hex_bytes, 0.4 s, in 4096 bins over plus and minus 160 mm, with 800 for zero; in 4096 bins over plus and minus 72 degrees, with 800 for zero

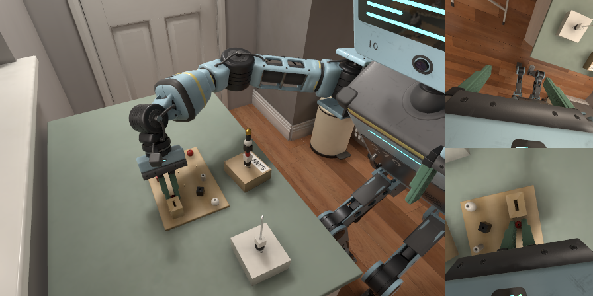R -149 592 476, 18 91 -38, -91 0 -42, 13. L 292 339 212, 0 100 0, -48 0 88, 110. Base. Camera 617, -2 67 74, 100 3 0

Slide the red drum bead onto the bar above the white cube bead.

8B47FD690800800800FFD800800800800800800000800800800
